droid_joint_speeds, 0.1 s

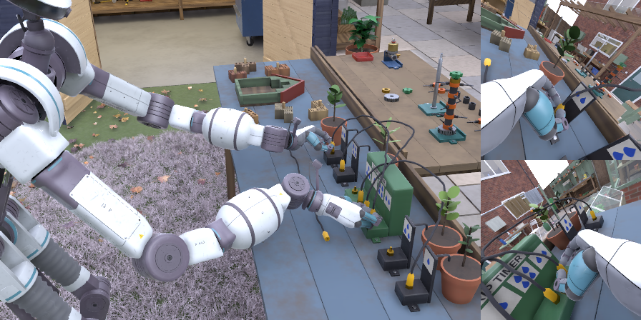R joints 58 10 -41 72 -33 -61 146, 965 -87 61, 85 28 -44, 30 -95 -1, 2, tips 25 41 133, 28 71 135, 9 56 79. L joints 62 36 -50 74 -15 -52 154, 965 359 62, 86 -23 -46, -26 -97 1, 2, tips 26 -42 133, 27 -72 135, 9 -56 79. Torso joints 483. Base. Camera 468 -1301 954, 8 87 -48, 99 -11 -4

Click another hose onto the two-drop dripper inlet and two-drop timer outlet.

[-0.01, -0.01, -0.01, -0.04, -0.03, 0.03, 0.05, 1.00, 0.000, 0.000, 0.000, 0.000, 0.000, 0.000, 0.000, 0.000, 0.000, -0.06, -0.09, 0.13, -0.07, -0.09, 0.06, -0.05, 1.00, 0.000, 0.000, 0.000, 0.000, 0.000, 0.000, 0.000, 0.000, 0.000, -0.002, 0.000, 0.000, 0.00]
